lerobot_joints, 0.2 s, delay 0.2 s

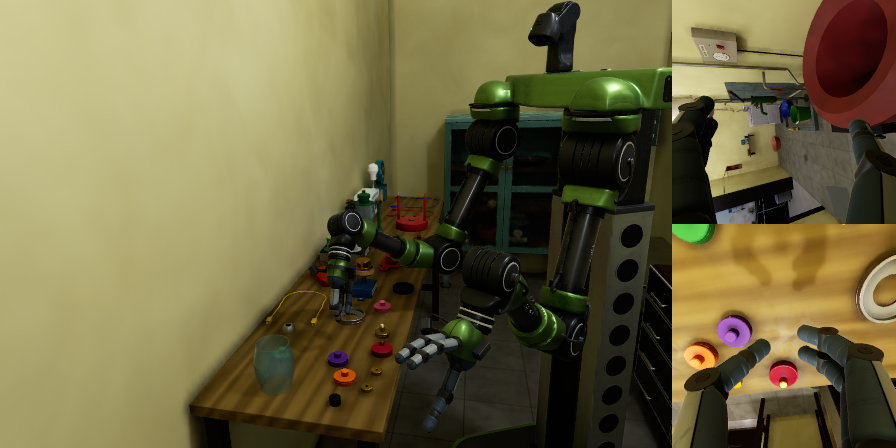R joints -13 23 98 28 -91 141, 600 -47 100, 0 0 -100, -50 -87 0, 26, tips 0 -22 145, 12 21 147, -12 21 147. L joints 30 14 122 0 -105 0, 586 512 230, 81 47 -33, -29 -17 -94, 126, tips 0 75 145, 12 -74 147, -12 -74 147. Torso joints 566. Base. Camera 815 1122 690, -17 -94 -28, -98 19 -5
{"right_j1.pos": -13.2, "right_j2.pos": 23.4, "right_j3.pos": 98.0, "right_j4.pos": 27.8, "right_j5.pos": -91.4, "right_j6.pos": 141.2, "right_grip.pos": 21, "right_thumb_x.pos": 0.0, "right_thumb_y.pos": -22.1, "right_thumb_z.pos": 145.5, "right_index_x.pos": 11.5, "right_index_y.pos": 21.3, "right_index_z.pos": 146.8, "right_middle_x.pos": -11.5, "right_middle_y.pos": 20.8, "right_middle_z.pos": 146.8, "left_j1.pos": 29.9, "left_j2.pos": 14.2, "left_j3.pos": 121.7, "left_j4.pos": -0.2, "left_j5.pos": -105.3, "left_j6.pos": 0.2, "left_grip.pos": 100, "left_thumb_x.pos": 0.0, "left_thumb_y.pos": 75.2, "left_thumb_z.pos": 145.4, "left_index_x.pos": 11.5, "left_index_y.pos": -74.1, "left_index_z.pos": 146.5, "left_middle_x.pos": -11.5, "left_middle_y.pos": -74.1, "left_middle_z.pos": 146.5, "t1.pos": 565.8, "forward.pos": 0.0, "left.pos": 0.0, "turn_left.pos": 0.0}

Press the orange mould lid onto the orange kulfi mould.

{"right_j1.pos": -23.3, "right_j2.pos": 31.4, "right_j3.pos": 80.8, "right_j4.pos": 28.6, "right_j5.pos": -83.6, "right_j6.pos": 136.2, "right_grip.pos": 21, "right_thumb_x.pos": 0.0, "right_thumb_y.pos": -22.4, "right_thumb_z.pos": 145.6, "right_index_x.pos": 11.5, "right_index_y.pos": 21.4, "right_index_z.pos": 147.0, "right_middle_x.pos": -11.5, "right_middle_y.pos": 21.3, "right_middle_z.pos": 147.1, "left_j1.pos": 29.9, "left_j2.pos": 14.1, "left_j3.pos": 121.8, "left_j4.pos": -0.1, "left_j5.pos": -105.3, "left_j6.pos": 0.1, "left_grip.pos": 100, "left_thumb_x.pos": 0.0, "left_thumb_y.pos": 75.2, "left_thumb_z.pos": 145.4, "left_index_x.pos": 11.5, "left_index_y.pos": -74.1, "left_index_z.pos": 146.5, "left_middle_x.pos": -11.5, "left_middle_y.pos": -74.1, "left_middle_z.pos": 146.5, "t1.pos": 565.8, "forward.pos": -0.1, "left.pos": -0.1, "turn_left.pos": 0.0}
